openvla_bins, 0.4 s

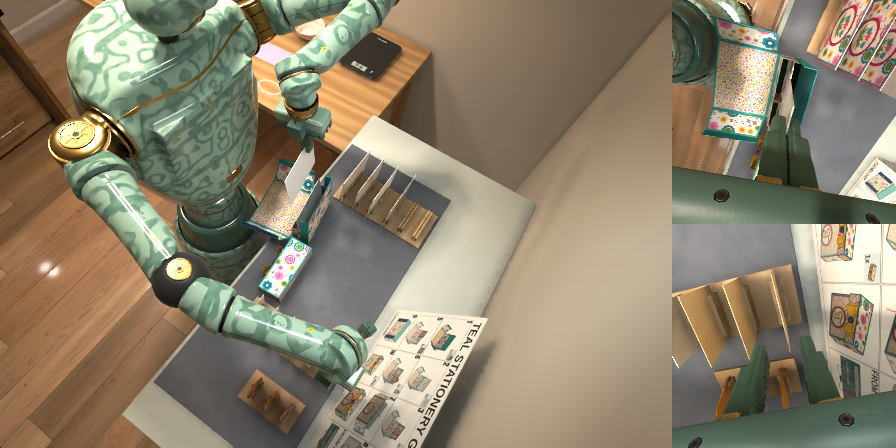R -13 306 873, -9 43 90, 83 53 -17, 28. L -67 -181 959, 2 46 89, 92 34 -19, 0. Base. Camera 1875, 7 -46 -89

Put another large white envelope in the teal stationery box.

128 128 128 128 128 128 65 126 148 169 128 128 128 0 128 128 128
